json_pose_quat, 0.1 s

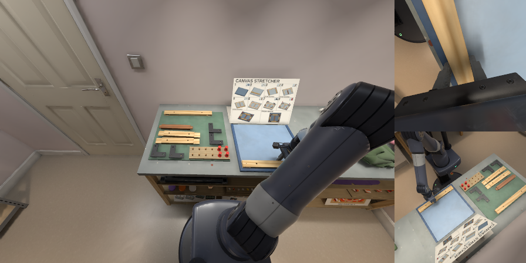R 359 -288 33, 1 0 -100, 100 1 1, 39. Base. Camera 18 154 682, 65 2 -76, 2 -100 0
{"arm": {"position": [0.359, -0.288, 0.033], "rotation": [0.001, 0.705, 0.709, 0.003], "gripper": 0.039}, "base": [0.000, 0.000, 0.000]}

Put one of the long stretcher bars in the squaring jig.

{"arm": {"position": [0.356, -0.288, 0.033], "rotation": [0.001, 0.705, 0.709, 0.002], "gripper": 0.000}}
